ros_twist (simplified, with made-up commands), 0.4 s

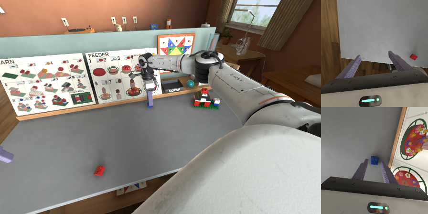R 613 -325 44, 0 0 -100, 92 -39 0, 49. L 537 299 164, 0 0 -100, -12 -99 0, 106. Base. Head -37 44. Camera 135 -50 510, 58 -44 -69, -60 -80 0

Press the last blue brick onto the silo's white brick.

right_twist: {linear: {x: 0.001, y: 0.004, z: -0.048}, angular: {x: 0.00, y: 0.00, z: 0.10}}
right_gripper: {position: 0.049}
left_twist: {linear: {x: 0.000, y: 0.000, z: 0.000}, angular: {x: 0.00, y: 0.00, z: 0.00}}
left_gripper: {position: 0.106}
cmd_vel: {linear: {x: 0.000, y: 0.000}, angular: {z: 0.000}}
head: {pan: 0.00, tilt: 0.00}
